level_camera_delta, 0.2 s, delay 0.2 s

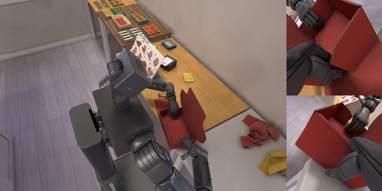R 261 1044 458, -3 99 13, -23 -14 96, 12, tips 13 27 105, 16 50 104, 3 51 104, -11 51 101, -25 55 91. L 221 1042 704, 11 99 3, -26 0 97, 0, tips 12 -33 104, 17 -42 104, 4 -43 105, -10 -45 102, -23 -46 91. Base. Camera 1884, 1 77 64, 100 -1 0

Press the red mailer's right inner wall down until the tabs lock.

R502500501494504499499t500504500i502504502m500500502r500499501l502500500 L501502500500499500500t508464478i499517490m501515491r501504498l501501500 B500500500
